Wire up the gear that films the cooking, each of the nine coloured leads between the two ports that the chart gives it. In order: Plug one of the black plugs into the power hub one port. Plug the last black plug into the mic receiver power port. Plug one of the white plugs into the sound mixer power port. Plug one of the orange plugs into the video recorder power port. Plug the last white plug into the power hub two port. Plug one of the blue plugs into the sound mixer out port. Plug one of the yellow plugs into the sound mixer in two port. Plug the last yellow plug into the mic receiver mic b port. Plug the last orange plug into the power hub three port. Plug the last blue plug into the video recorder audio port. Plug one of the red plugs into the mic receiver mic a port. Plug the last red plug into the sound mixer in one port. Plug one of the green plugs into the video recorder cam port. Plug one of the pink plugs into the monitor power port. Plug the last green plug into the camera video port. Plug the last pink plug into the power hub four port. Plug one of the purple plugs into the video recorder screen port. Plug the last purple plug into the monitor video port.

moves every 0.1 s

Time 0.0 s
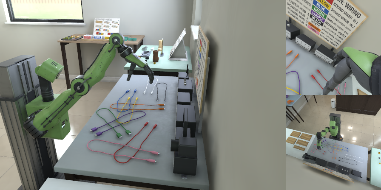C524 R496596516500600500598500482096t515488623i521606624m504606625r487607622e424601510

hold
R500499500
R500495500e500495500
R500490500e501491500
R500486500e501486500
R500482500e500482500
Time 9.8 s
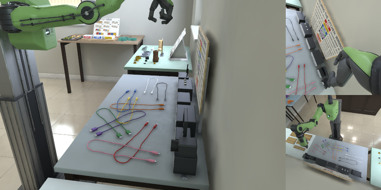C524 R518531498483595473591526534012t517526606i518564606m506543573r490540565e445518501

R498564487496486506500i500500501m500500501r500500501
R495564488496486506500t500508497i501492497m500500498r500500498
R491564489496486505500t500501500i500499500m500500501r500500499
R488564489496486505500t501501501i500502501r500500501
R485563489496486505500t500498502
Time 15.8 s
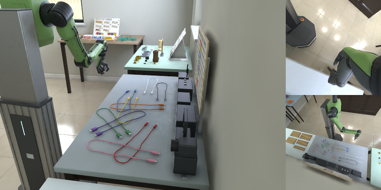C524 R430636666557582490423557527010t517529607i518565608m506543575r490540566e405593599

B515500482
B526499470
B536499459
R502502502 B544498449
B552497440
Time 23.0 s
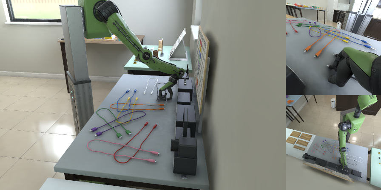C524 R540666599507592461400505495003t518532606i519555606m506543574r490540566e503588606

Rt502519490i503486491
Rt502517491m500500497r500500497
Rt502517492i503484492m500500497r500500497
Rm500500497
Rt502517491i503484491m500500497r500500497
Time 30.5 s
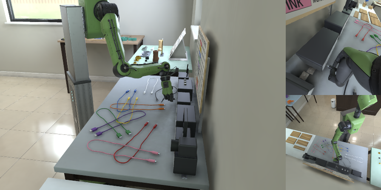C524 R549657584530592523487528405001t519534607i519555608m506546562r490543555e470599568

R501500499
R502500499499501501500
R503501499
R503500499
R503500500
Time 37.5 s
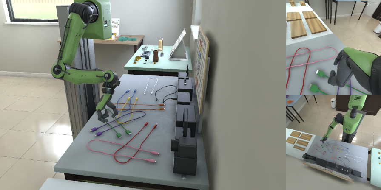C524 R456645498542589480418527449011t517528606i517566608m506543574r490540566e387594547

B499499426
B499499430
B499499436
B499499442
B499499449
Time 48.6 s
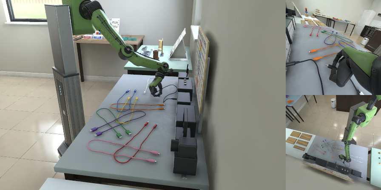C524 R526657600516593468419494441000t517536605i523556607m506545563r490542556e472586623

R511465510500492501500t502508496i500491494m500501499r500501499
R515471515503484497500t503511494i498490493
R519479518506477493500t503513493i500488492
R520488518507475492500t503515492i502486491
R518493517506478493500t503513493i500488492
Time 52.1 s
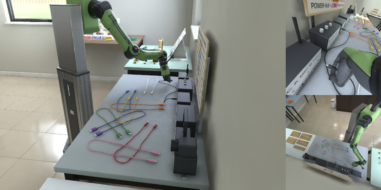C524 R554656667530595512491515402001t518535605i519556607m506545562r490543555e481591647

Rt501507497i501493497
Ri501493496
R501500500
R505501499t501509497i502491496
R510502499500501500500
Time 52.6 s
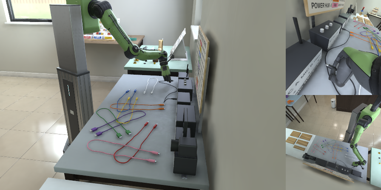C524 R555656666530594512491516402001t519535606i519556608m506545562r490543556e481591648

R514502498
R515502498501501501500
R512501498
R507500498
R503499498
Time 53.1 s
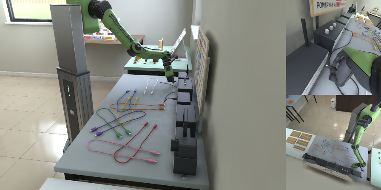C524 R561657665530595513490516402000t519535606i520556608m506545562r490543556e486588652

hold
hold
hold
R501500500
R502500500500501499500
R503499499
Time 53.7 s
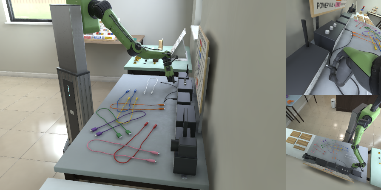C524 R562657665530594513489517402000t519535606i520556608m506545562r490543556e486587652

R503499499500501499500
R504500499
R503500500
R503499501500500500500
R504499501t502511494i501489492
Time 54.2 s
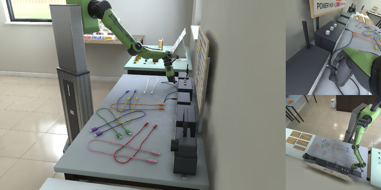C524 R563657665531594513488517402000t518536606i520556609m506545562r490543556e487587653

Rt502513493i501487491
Rt503514492i502485489
R503499501t503516491i501483487
Rt503518489i502482486
Rt504519489
hold
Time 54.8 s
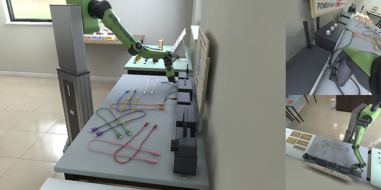C524 R563657665531594513488517402000t518536606i519556608m506545562r490543556e488586653

R503499501500499500500
R505499501
R506499501501499500500
R506499501
hold
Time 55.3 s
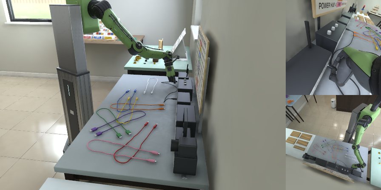C524 R564657665530594513489517402000t518536606i519556608m506545562r490543556e488586654

hold
R506498501
R508497500
R510497500
R510497500
R510498500
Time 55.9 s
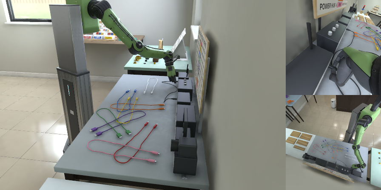C524 R565656665530594514489518402000t518536606i519556608m506545562r490543556e489585655

hold
hold
R503499501
R500500501t503514492i503485490
R499500501t501505498i501494497
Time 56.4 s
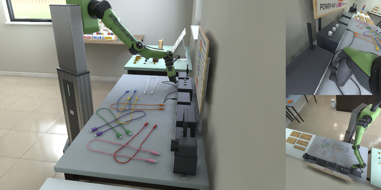C524 R565656665530594514489518402000t518536606i519556608m506545562r490543556e489585654

Rt500499500i500501500
Rt499498500i499502500
Rt500497500i500503500
Rt500496500i500504500
Rt499492500i499508499m500499505r500498504
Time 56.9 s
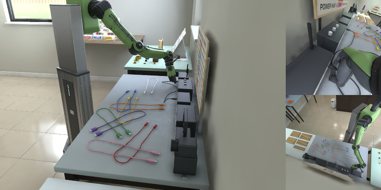C524 R565656665530594514489518402005t518533606i518560608m506545562r490543556e489585654

Rt500495501i499507499m500499506r500499505
Ri499504499m500498508r500499505
Rm500499507r500499505
R499498499499500501500r500499505
R496492499498500502500i500499500m500500503r500499504
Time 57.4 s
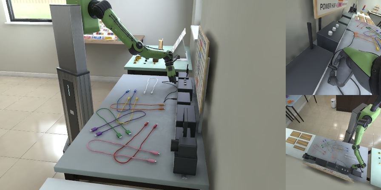C524 R565656665530595513489517402012t518528607i517566607m506543572r490541564e489585654

R492486499496500504500m500500502
R485482501494493509500
R479482504493485513500
R476486507493477516500
R476492509494472517500
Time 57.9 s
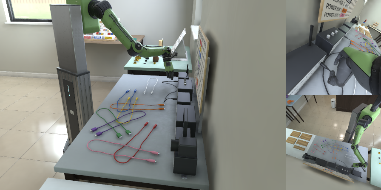C524 R556649666511599507506507400011t518528607i517566607m506543574r490541566e486587650

R477496511496470517500
R478498511497470516500
R479499512497469515500
R478499512497469515500
R478499512497469515500
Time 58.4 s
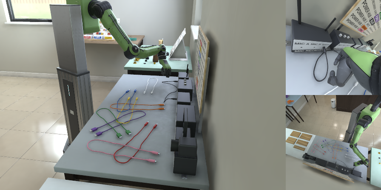C524 R543647671481598498556509418011t518528607i517566607m506543574r490541566e480591646

R478499513497469514500
R478499513498468514500
R477499514498468514500
R477499514498468513500
R477500513498468513500
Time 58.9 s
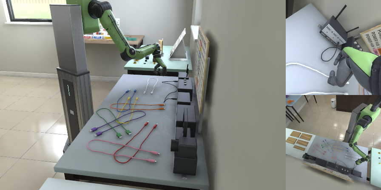C524 R531646677465591477588524460011t518528607i517566607m506543574r490541566e474594644

R477500513498468513500
R476499514498468512500
R476499514498467512500
R475500515498467511500
R475500515499467510500
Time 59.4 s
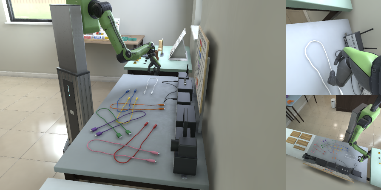C524 R519645682468582452589543513011t518528607i517566607m506543574r490541566e467598644

R475500515499467510500
R475499515499467509500
R474499514499467509500
R473499514499467508500
R473500515499466508500
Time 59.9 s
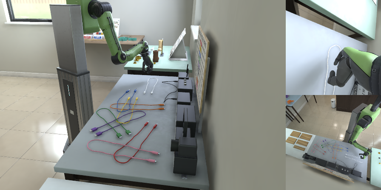C524 R507644689489577437559556558011t518528607i517566607m506543574r490541566e457602646

R473499515500466507500
R473499515500466506500
R472499514501466506500
R472499514501467505500
R475499512501470504500
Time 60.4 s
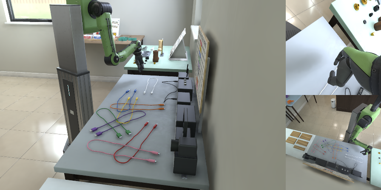C524 R494644696520578440509559580011t518528607i517566607m506543574r490541566e443605649

R479499511501474503500
R484500508501481502500
R489499506501487501500
R494500503500493501500
hold
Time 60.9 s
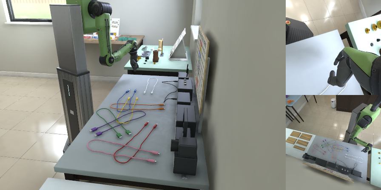C524 R487644700535580450482558580011t518528607i517566607m506543574r490541566e435606651

R500500500500500500500
hold
hold
R500495500e500495500
R500487500e500487500
R500479500e500480500
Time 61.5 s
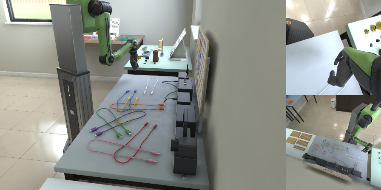C524 R487641700535580450481558580011t518528607i517566607m506543574r490541566e435604651

R499474500e500478501
R500474500e501478501
R500476501e500478501
R500478500e500478500
R500482500e499478499
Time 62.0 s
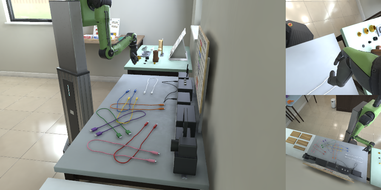C524 R487628701535580451482557580011t518528607i517566607m506543574r490541566e435592651

R500490500e499483499
R500497500
hold
hold
R500499500
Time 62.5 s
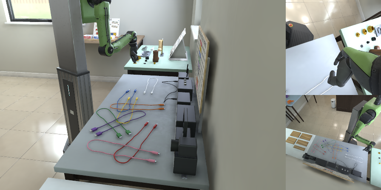C524 R487626701535580450481558580011t518528607i517566607m506543574r490541566e435588651

hold
B500500498
B500500493
B500500485
B500500477
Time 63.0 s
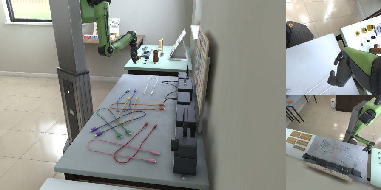C524 R488626698533580450484558580011t518528607i517566607m506543574r490541566e435588650

B500500470
B500500464
B500500458
B500500451
R500500499 B500500445
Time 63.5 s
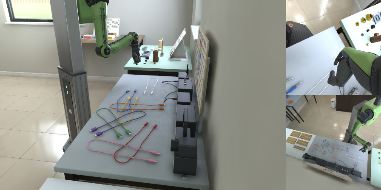C524 R490626683525580445496558582011t518528607i517566607m506543574r490541566e431588644

B500500439
B500500434
B499500429
B499500425
B500500422
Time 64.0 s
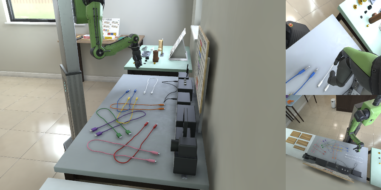C524 R490626657511580440516558580011t518528607i517566607m506543574r490541566e423588634

B500500419
B500500416
B499500413
B500500412
B500500412
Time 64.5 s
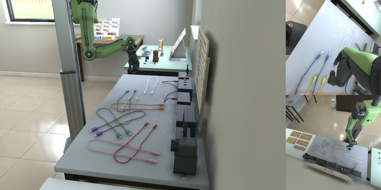C524 R481626627492580440540558571011t518528607i517566607m506543574r490541566e410588626

B500500412
B499500413
B499500413
B500500414
B500500417
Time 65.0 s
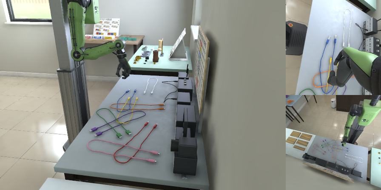C524 R462626601474580445560558555011t518528607i517566607m506543574r490541566e395588622

B500500421
B499500425
B499500429
B500500433
B500500438
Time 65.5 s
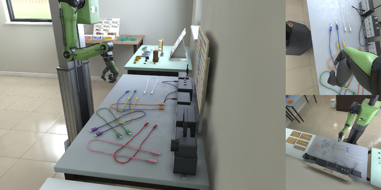C524 R441626584461580454572558538011t518528607i517566607m506543574r490541566e381588622

B500500444
B500499450
B500499456
B499499463
B499499469
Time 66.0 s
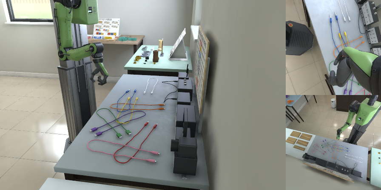C524 R426626577454580461578558526011t518528607i517566607m506543574r490541566e373588624

B500499476
R501500500 B500499484
B500499492
B504499498
B514499500
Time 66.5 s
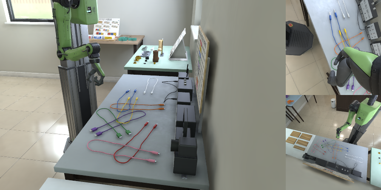C524 R422626575452580463579557522011t518528607i517566607m506543574r490541566e371588625

R501500500 B529500502
B543500506
B554500507
B560500505
B561501505
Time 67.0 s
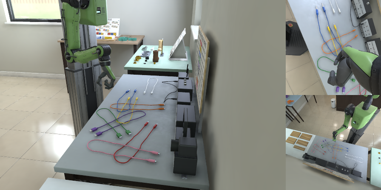C524 R443626559452580463579558522011t518528607i517566607m506543574r490541566e388588611

B557501505
B548501503
B536501501
B521501501
B508501502
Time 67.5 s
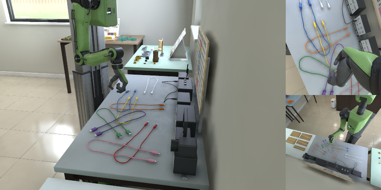C524 R460626547452580463578558523011t518528607i517566607m506543574r490541566e406588597

B500501506
B499501514
B499501523
B500501532
B500501541
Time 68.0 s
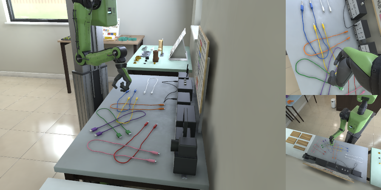C524 R466626551455580459577557529011t518528607i517566607m506543574r490541566e409588596

B500501550
R500499501 B500501557
B500501564
B500501570
B500501575
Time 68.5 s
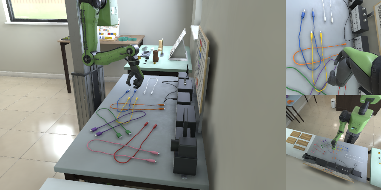C524 R486626563466580450568557545011t518528607i517566607m506543574r490541566e420588594

R501500500500499500500 B500501578
R500500501 B500501582
R500500501 B500501584
B500501586
B500501586
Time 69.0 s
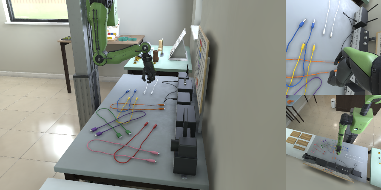C524 R508626584483580442551557564011t518528607i517566607m506543574r490541566e436588595

B500501586
B499501584
B499501581
B499501578
B500501573
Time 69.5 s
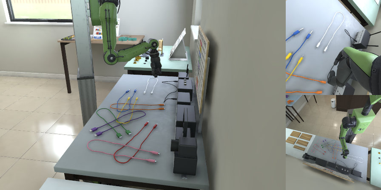C524 R522626611500580440530557576011t518528607i517566607m506543574r490541566e450588600

B500501568
B500501561
B499501554
B499501546
B499501539
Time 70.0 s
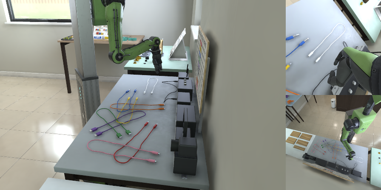C524 R527626631512580441514557581011t518528607i517566607m506543574r490541566e459588606

R499500499 B500501531
R500500499500501500500 B500501522
B499501512
hold
hold
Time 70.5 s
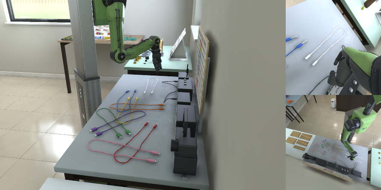C524 R527626637515580441511558581011t518528607i517566607m506543574r490541566e461588608

hold
hold
R500503500498496502500t500501499 B500500500
R498506500497491505500
R496511500495485508500
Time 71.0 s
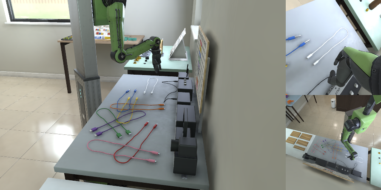C524 R526627636517579440501560580011t518529606i517566607m506543574r490541566e462588609

R496514499494480511500
R495517499493476514500
R495518499493474516500
R494519499494472517500
R494519499496472518500
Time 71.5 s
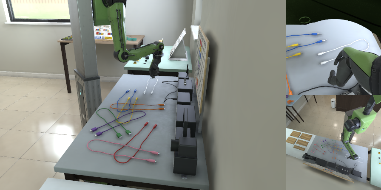C524 R524637636523577441451562561010t518529606i517566607m506543574r490541566e466588615

R494519499497472519500
R494520499499472519500
R497521500501472518500
R499522501503472518500
R499522501504473519500
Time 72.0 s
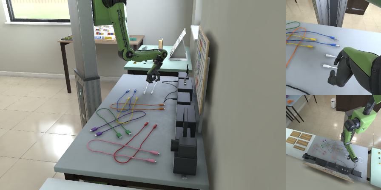C524 R522648636523585453411538525010t518529606i517566607m506543574r490541566e473588620

R497522500505474519500
R495520498505477518500
R494517497505481516500
R493513496503487512500
R492509496501492509500
